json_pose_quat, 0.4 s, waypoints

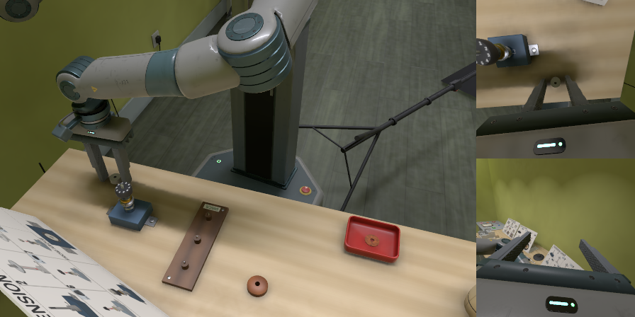R 520 -172 1388, 69 72 -7, 72 -69 0, 128. L 560 -84 814, 1 0 -100, 20 -98 0, 49. Camera 989 467 1463, -64 -34 -69, -45 89 -2
{"right": {"position": [0.520, -0.172, 1.388], "rotation": [0.268, -0.674, -0.285, -0.627], "gripper": 0.128}, "left": {"position": [0.560, -0.084, 0.814], "rotation": [0.002, -0.995, -0.100, -0.004], "gripper": 0.049}}

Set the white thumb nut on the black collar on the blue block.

{"left": {"position": [0.561, -0.084, 0.814], "rotation": [-0.002, -0.995, -0.100, -0.002], "gripper": 0.013}}
